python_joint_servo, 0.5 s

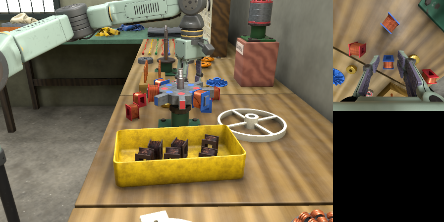R joints -81 99 82 89 81 98 38, 673 320 53, 0 0 -100, -74 -67 0, 46. Torso joints 561. Base. Camera 708 -534 328, -12 92 -38, 99 12 -1
arm.servo_j([-1.408, 1.736, 1.432, 1.554, 1.409, 1.715, 0.665])
arm.gripper.move(0.046)
torso.move(0.561)
base.move(0.000, 0.000, 0.000)

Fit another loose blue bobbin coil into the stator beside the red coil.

arm.servo_j([-1.416, 1.705, 1.461, 1.578, 1.438, 1.683, 0.656])
